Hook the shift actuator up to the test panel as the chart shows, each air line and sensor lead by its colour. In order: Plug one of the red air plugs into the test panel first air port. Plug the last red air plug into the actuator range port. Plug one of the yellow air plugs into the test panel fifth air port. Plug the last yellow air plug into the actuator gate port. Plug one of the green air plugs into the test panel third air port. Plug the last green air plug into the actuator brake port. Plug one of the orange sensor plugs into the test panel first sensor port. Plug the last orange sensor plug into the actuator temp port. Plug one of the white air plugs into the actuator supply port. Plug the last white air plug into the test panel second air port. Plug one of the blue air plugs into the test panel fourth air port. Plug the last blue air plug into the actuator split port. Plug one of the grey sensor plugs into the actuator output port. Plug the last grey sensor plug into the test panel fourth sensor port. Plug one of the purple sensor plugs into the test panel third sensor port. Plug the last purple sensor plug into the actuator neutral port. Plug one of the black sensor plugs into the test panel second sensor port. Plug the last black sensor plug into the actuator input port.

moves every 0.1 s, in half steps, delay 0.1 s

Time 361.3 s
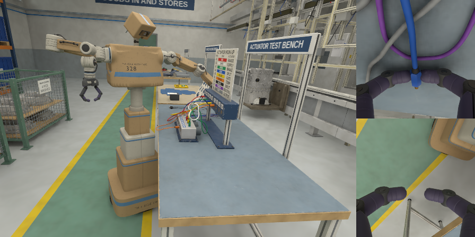C518 R372575542499600501571500570023t500480630i500519631e322494550 L606636705527595516451500587008t500513628i500488629e547531700

Lt500492496i500514493
hold
hold
L496472500t500490495i500517491
L496442500i500518490
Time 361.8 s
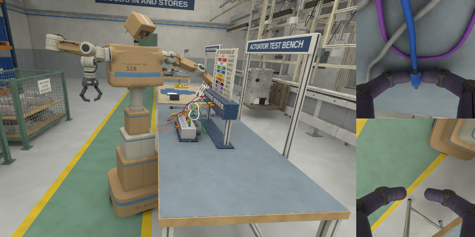C518 R372575542499600501571500570023t500480630i500519631e322494550 L606636705527595516451500587008t500512628i500488629e547531700

L498410501498496496500t500489494i500519489
L496390500496492493500
L494372496490486485500i500519488
L491368495485480478500
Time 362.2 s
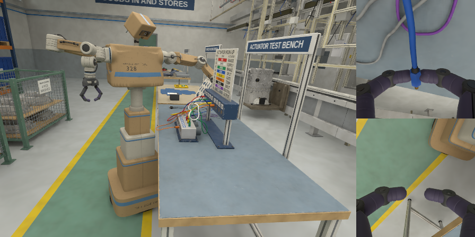C518 R372575542499600501571500570023t500480630i500519631e322494550 L606613704532593514446506584007t500512628i500489630e548507709

L489364496480474474500e467372532
L489364496477472471500
L491368500475472472500
L494368501474474475500
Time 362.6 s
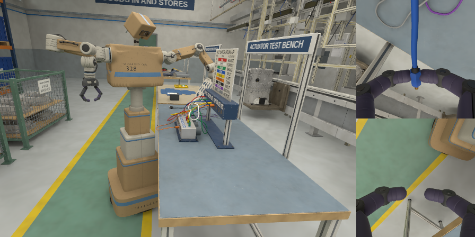C518 R372575542499600501571500570023t500480630i500519631e322494550 L605589703547588509436527572007t500512628i500489630e542487714

L496372502478480478500
L496384502483484484500
L496426502488490490500
hold
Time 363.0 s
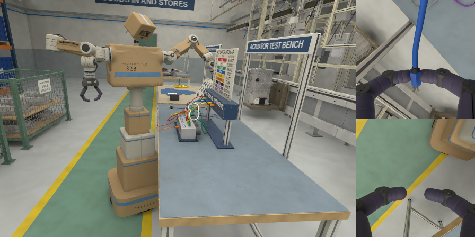C518 R372575542499600501571500570023t500480630i500519631e322494550 L605563703559581504432546557007t500512628i500489630e527469721

L499494503t500490495i500517489
Lt500494498i500512494
Lt500496499i500509495
hold
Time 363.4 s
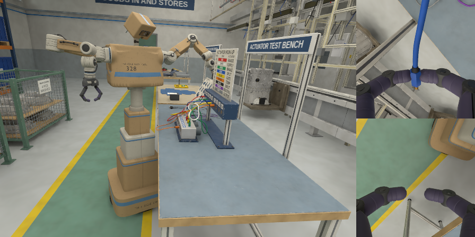C518 R372575542499600501571500570023t500480630i500519631e322494550 L605563703559581504432547557008t500513629i500488630e527469721

Lt500495498
hold
hold
hold
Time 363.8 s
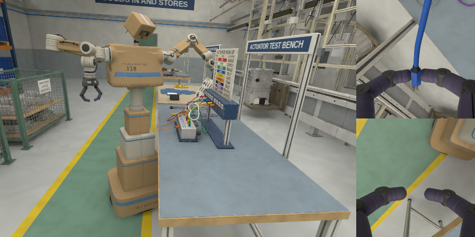C518 R372575542499600501571500570023t500480630i500519631e322494550 L605563703559581504432547557008t500513630i500488630e527469721

hold
hold
hold
hold
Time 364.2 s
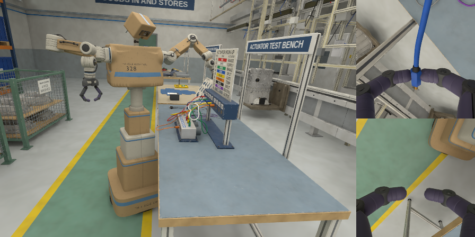C518 R372575542499600501571500570023t500480630i500519631e322494550 L605563703559581504432547557008t500513630i500488630e527469721

hold
hold
hold
hold
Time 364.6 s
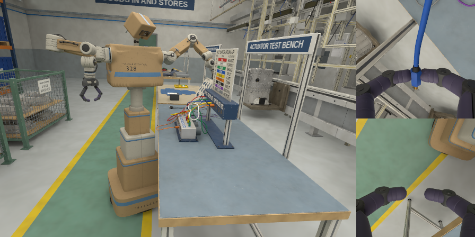C518 R372575542499600501571500570023t500480630i500519631e322494550 L605563703559581504432547557008t500513630i500488630e527469721

hold
hold
hold
hold
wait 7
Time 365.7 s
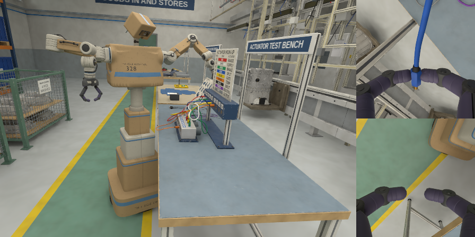C518 R372575542499600501571500570023t500480630i500519631e322494550 L605563703559581504432547557008t500513630i500488630e527469721

B501497502
B503491506
B506483512
L494494496 B510475519
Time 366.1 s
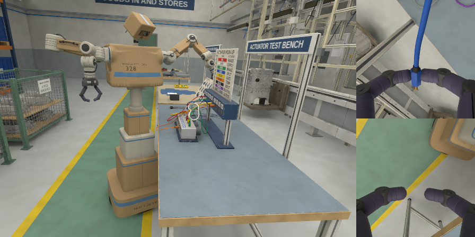C518 R372575539499600500570500572023t500480630i500519631e321494545 L602563704559581505431547555008t500513630i500488630e522469720

B514468524
B517460530
B519453534
B522447538
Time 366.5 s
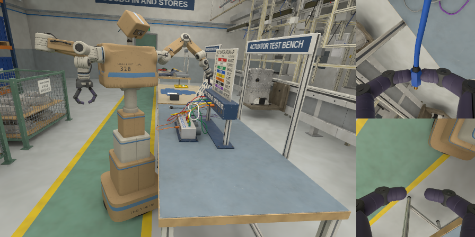C518 R370575521499600501563500577023t500480630i500519631e319494524 L585563705558581510427547549008t500513630i500488630e505469715

B524443542
B526439546
B527437547
B528434548
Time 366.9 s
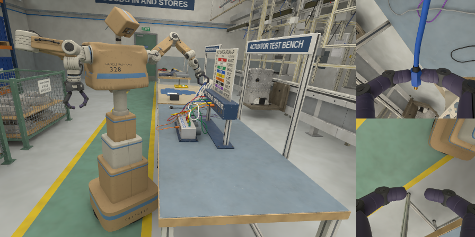C518 R370575494499600500552500585023t500480630i500519631e320494490 L559563705556581517421547539008t500513630i500488630e479469704

B528435548
B529434549
B527437547
B526438546
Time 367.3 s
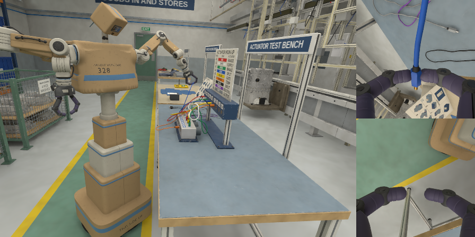C518 R374575468499600500541500591023t500480630i500519631e324494463 L535563701554581524416547529008t500513630i500488630e459469692

B524443542
B523446540
B520452535
B517457531
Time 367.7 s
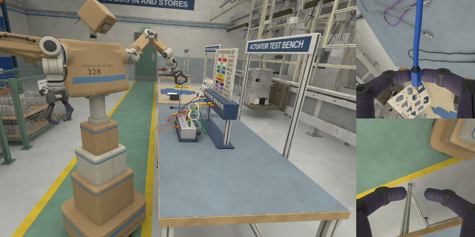C518 R382575441499600501529500596023t500480630i500519631e334494425 L510562694550581532413547517008t500513630i500488630e432469673

B514465526
B511473520
B508481514
B504489508
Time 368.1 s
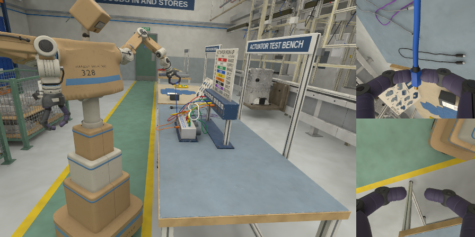C518 R386575429499600501523500597023t500480630i500519631e340494410 L498562689548581535412547512008t500513630i500488630e422469664

hold
hold
hold
hold
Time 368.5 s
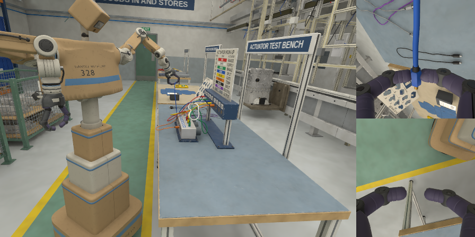C518 R387575429499600500522500597023t500480630i500519631e340494409 L498563690548581535412547511008t500513630i500488630e422469663

hold
hold
hold
hold
hold
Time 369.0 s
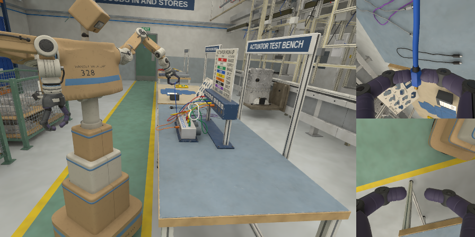C518 R387575429499600500522500597023t500480630i500519631e340494409 L498563689548581535412547512008t500513630i500488630e422469663

hold
hold
L514488465
L529480429
L542476404
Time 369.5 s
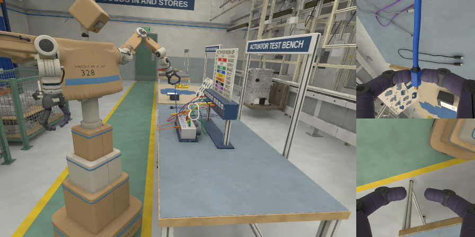C518 R387575429499600500522500597023t500480630i500519631e340494409 L500561685548581535412547512008t500513630i500488630e423469662

L551478395498500496500
L563494400486494480500
L570512405472486463500t500494497i500508496e541546510
L568526406459480452500t500493496i500509495e532562519
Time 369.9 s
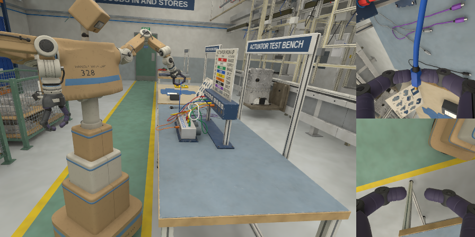C518 R387575429499600500522500597023t500480630i500519631e340494409 L515560661557577529419559502008t500513630i500488630e435474661

L558534403449478447500t500492495i500511493
L551534397439474445500t500491495i500514492
L543528394433474449500t500490494i500516490
L536522389428474454500t500489494i500517489
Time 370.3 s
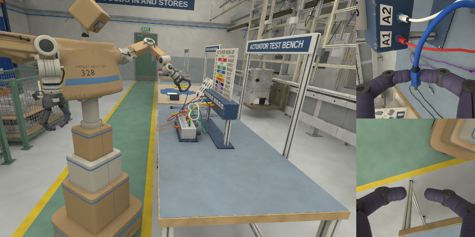C518 R387575429499600500522500597023t500480630i500519631e340494409 L526566642576563515444576466008t500512629i500488630e439486664

L530518388428476460500t500488493i500519487
L520530387423476464500
L507550394421476468500
L486570424426476472500
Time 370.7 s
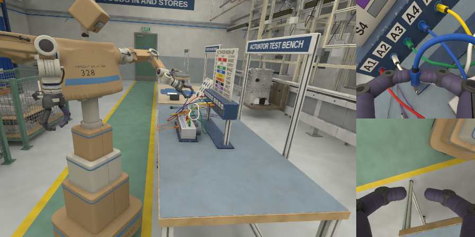C518 R387575429499600500522500597023t500480630i500519631e340494409 L532574615590543500476550417007t500512629i500488630e448513663

L467584452432474477500
L457590467438470480500
L459586472448466483500
L466576474463470488500
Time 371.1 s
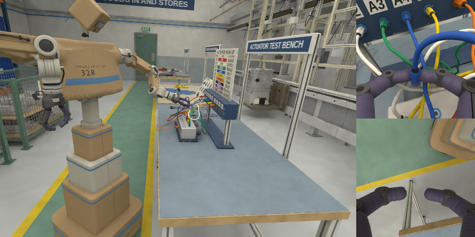C518 R387575429499600500522500597023t500480630i500519631e340494409 L525592606595532502500508400007t500512629i500488630e446545651

L478564480479478494500e466596436
L489542489490486497500e474560457
L492522497
hold
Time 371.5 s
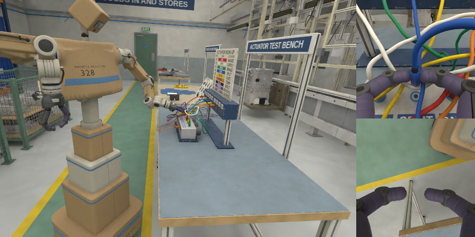C518 R386575429499600500522500597023t500480630i500519631e340494409 L523601604595529509511497401007t500511629i500488630e441557643

hold
hold
hold
hold
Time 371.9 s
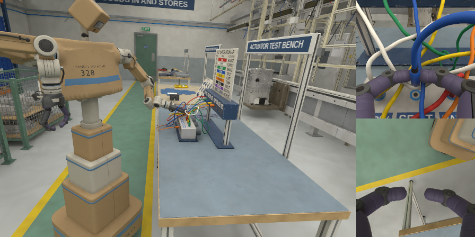C518 R386575429499600500522500597023t500480630i500519631e340494409 L523601604595530509511497401007t500511629i500488630e441558643

hold
hold
hold
hold
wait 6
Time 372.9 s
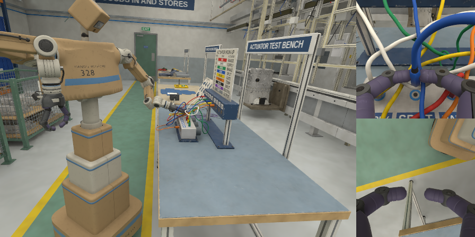C518 R386575429499600500522500597023t500480630i500519631e340494409 L523601603595530510511497401007t500511629i500488630e441558643

hold
hold
hold
hold
hold
hold
hold
L498502500
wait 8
L500484500e496502502
L500466500e493498507
L502452500504500504500e495492514
L504444500503500506500e500486516
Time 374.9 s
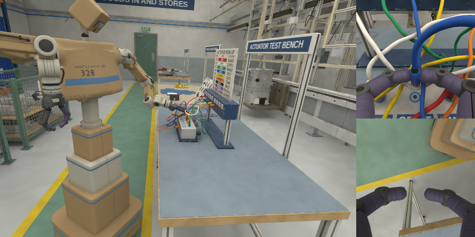C518 R387575429499600500522500597023t500480630i500519631e340494409 L523597603595530510511497401007t500511629i500488630e440557645

L502436500503502510500
L496438498503500514500t500490494i500518489
L490444495502500516500t500493497i500513493e512486505
L487454493501500512500i500514493e502502496
